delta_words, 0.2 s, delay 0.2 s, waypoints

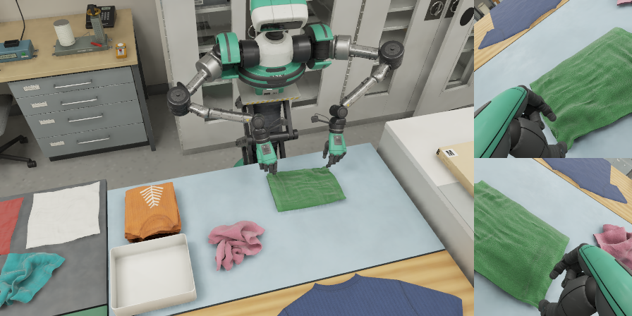R 140 1201 1122, 12 98 15, 22 12 -97, 20, tips 15 22 125, 15 72 126, 6 43 74, -10 40 66, -21 39 60. L 377 1204 1165, -16 98 10, -14 -12 98, 20, tips 15 -22 124, 15 -71 125, 7 -43 74, -10 -40 66, -21 -39 59. Base. Camera 2077, 0 71 70, 100 1 0

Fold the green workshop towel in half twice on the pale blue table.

R left 1 down 6 away 8 tipnear 5 cw 1 tipright 1 close 1t500500500i500500500m500500500r500500500l501500500 L right 2 down 7 away 5 tipnear 5 ccw 1 tipright 1 close 1t500500500i501501500m500500499r500500500l500500500 B500500500
